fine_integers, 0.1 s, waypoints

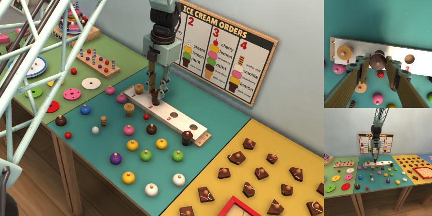R 826 299 98, -2 1 -100, 0 -100 -1, 41. Camera 62 -288 883, 60 43 -67, 64 -76 9
82558,29915,9835,-31329,-41,274,4098

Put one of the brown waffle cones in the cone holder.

82732,29731,9420,-31417,-1,-1,3226
